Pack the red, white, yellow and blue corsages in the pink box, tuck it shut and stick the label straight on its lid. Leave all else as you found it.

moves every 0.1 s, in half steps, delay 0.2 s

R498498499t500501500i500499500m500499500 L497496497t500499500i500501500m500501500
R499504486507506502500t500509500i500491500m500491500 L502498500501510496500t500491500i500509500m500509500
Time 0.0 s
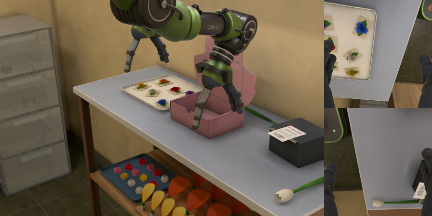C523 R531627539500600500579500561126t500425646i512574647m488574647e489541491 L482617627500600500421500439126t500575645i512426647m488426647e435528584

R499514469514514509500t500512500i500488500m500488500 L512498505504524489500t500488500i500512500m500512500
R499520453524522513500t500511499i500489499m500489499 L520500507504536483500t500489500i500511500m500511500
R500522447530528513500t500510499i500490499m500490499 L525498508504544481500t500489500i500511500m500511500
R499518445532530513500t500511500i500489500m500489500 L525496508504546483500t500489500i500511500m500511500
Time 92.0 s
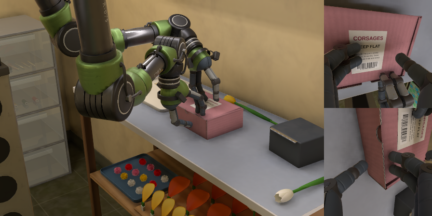C523 R517644575550580534566440544031t500476645i512524647m488524647e467588485 L529636593522594474552466422053t500536645i512465646m488467647e431581584

R493442487500500500500t500495500i500501500m500501500 L480452509t500508500i500486500m500484500
R483416473503500495500t500499500i500501499m500501499 L481432533i500493500m500491499
R478406450506500492500t500493500i500510500m500510500 L477422559i500500499m500499499
R477404429507500488500t500491500i500512500m500512500 L473416574t500502500i500504500m500504500
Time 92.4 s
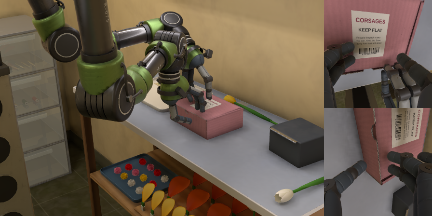C523 R517639574549580533567440545033t500473645i512523647m488523647e467588484 L524632592522594473552466422069t500540646i512454647m488454648e425584581

R489408410509500487500 L471416587m500504500
R504414396511500487500 L470416591i500502500
R510436411508502490500 L476436573
R507462445 L484460545
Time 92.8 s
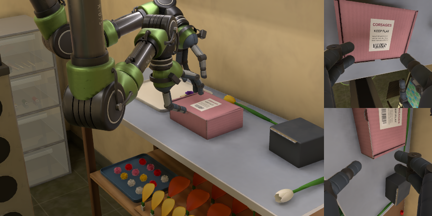C523 R514623563554576537563435542052t500465645i512534647m488534647e463588474 L519619604522594473552465422071t500544646i512456647m488456647e426583585

hold
R500494492 L497494505
hold
hold
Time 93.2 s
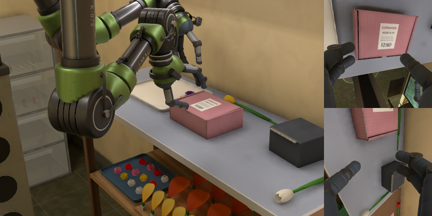C523 R515617554557573539561432540054t500464645i512535647m488535647e458587465 L517612612522594473552465422070t500544646i512457647m488456647e428582589

hold
hold
R498500499 L499500496
hold
R498500499
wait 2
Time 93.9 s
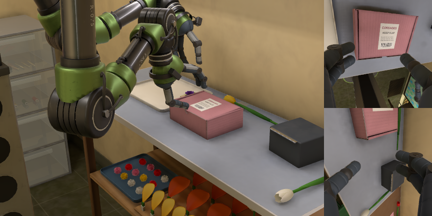C523 R515617554557573538561431540054t500464645i512535647m488535647e458587465 L517612612522594473552466422070t500544646i512457647m488456647e428581589

hold
hold
hold
hold
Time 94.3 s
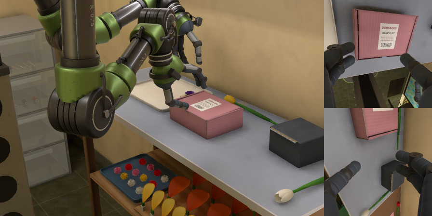C523 R515617554557573538561431540054t500464645i512535647m488535647e458587465 L517612612522594473552466422070t500544646i512457647m488456647e428582589

hold
hold
hold
hold
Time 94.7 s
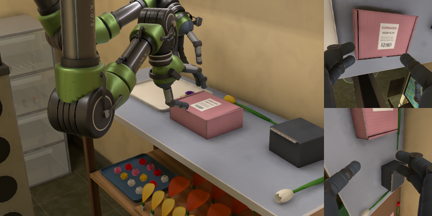C523 R515617554557573538561431540054t500464645i512535647m488535647e458587465 L517612612522594473552466422070t500544646i512457647m488456647e428582589

done
